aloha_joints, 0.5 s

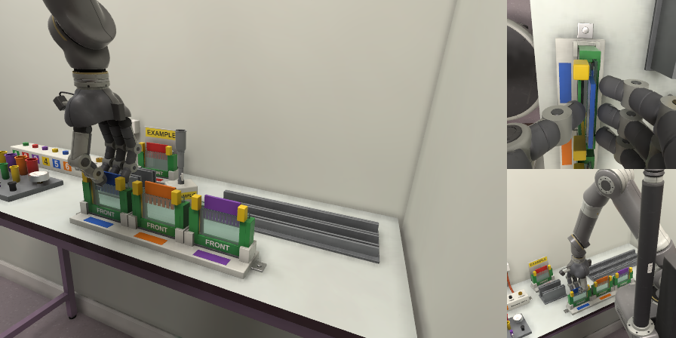R joints -62 26 -25 128 17 27 -4, 402 272 116, 9 4 -100, 96 27 10, 11, tips 0 -18 175, 30 16 178, 0 16 178, -30 16 178. Torso joints 820. Camera 120 -325 328, 76 58 -30, 62 -78 7
[-1.085, 0.462, -0.438, 2.241, 0.293, 0.478, -0.075, 0.08, 0.000, -0.018, 0.175, 0.030, 0.016, 0.178, 0.000, 0.016, 0.178, -0.030, 0.016, 0.178, 0.820]

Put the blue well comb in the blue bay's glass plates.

[-1.267, 0.271, -0.626, 2.211, 0.029, 0.725, 0.034, 0.26, 0.000, -0.033, 0.176, 0.030, 0.030, 0.178, 0.000, 0.030, 0.178, -0.030, 0.030, 0.178, 0.821]
